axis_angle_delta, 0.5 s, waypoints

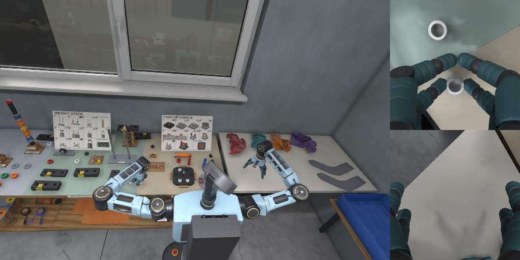R 378 -381 207, -1 0 -100, 65 76 -1, 112, tips 19 -66 131, 19 66 131, -19 66 131, -19 -66 131. L 411 393 40, 12 21 -97, 87 -50 0, 0, tips 19 10 128, 19 -6 126, -19 -17 131, -19 18 131. Base. Camera -457 186 1236, 76 -12 -64, -7 -99 10

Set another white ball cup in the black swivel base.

right position: 0.0 0.0 0.0; thumb: 0.0 0.0 0.0; index: 0.0 0.0 0.0; middle: 0.0 0.0 0.0; ring: 0.0 0.0 0.0
left position: 7.4 -18.2 0.9; thumb: 0.0 0.0 0.0; index: 0.0 0.1 -0.1; middle: 0.0 1.2 -0.4; ring: 0.0 -1.2 -0.4
base: 0.0 0.0 0.0
